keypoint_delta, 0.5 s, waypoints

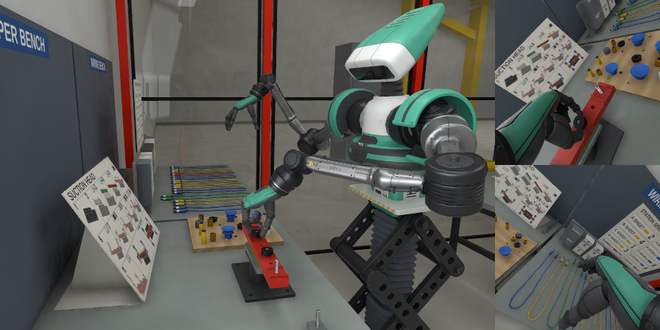R -18 158 1519, -1 100 0, -98 -1 -22, 96, tips 15 -12 123, 21 106 124, 4 106 125, -13 107 122, -28 104 102. L 28 365 909, -1 100 1, 95 1 -30, 9, tips 8 -31 123, 22 -66 125, 6 -44 70, -10 -41 62, -22 -40 56. Base. Camera 463, 0 20 98, 100 -1 0

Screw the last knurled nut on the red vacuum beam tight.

R500500500t500500500 L500500499505500499494500503t495505500i505496500m500500500r500500500l500500499 B500500500
